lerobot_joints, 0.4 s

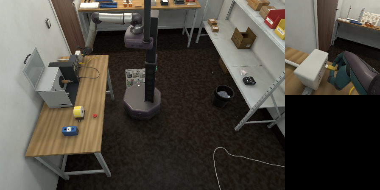R joints -7 88 5 67 80 -42 3, 683 -10 860, 46 6 -89, 21 -98 4, 3, tips 18 33 106, 18 58 108, 7 44 68, -10 42 60, -21 40 54. Torso joints 922. Base. Camera -203 1486 2115, 8 -63 -77, -99 -14 0
{"j1.pos": -6.6, "j2.pos": 88.1, "j3.pos": 5.0, "j4.pos": 67.0, "j5.pos": 79.7, "j6.pos": -41.6, "j7.pos": 3.0, "grip.pos": 3, "thumb_x.pos": 17.7, "thumb_y.pos": 33.3, "thumb_z.pos": 105.8, "index_x.pos": 18.4, "index_y.pos": 58.3, "index_z.pos": 107.8, "middle_x.pos": 6.5, "middle_y.pos": 44.0, "middle_z.pos": 67.8, "ring_x.pos": -9.7, "ring_y.pos": 41.6, "ring_z.pos": 60.0, "little_x.pos": -21.1, "little_y.pos": 40.3, "little_z.pos": 54.3, "t1.pos": 922.1, "forward.pos": 0.0, "left.pos": 0.0, "turn_left.pos": 0.0}

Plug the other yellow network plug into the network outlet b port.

{"j1.pos": -6.5, "j2.pos": 88.5, "j3.pos": 5.5, "j4.pos": 65.2, "j5.pos": 80.9, "j6.pos": -41.8, "j7.pos": 0.8, "grip.pos": 0, "thumb_x.pos": 20.6, "thumb_y.pos": 53.5, "thumb_z.pos": 93.9, "index_x.pos": 23.5, "index_y.pos": 37.3, "index_z.pos": 93.8, "middle_x.pos": 6.5, "middle_y.pos": 44.6, "middle_z.pos": 63.5, "ring_x.pos": -10.2, "ring_y.pos": 43.0, "ring_z.pos": 56.5, "little_x.pos": -21.2, "little_y.pos": 41.5, "little_z.pos": 51.8, "t1.pos": 922.2, "forward.pos": 0.0, "left.pos": 0.0, "turn_left.pos": 0.0}
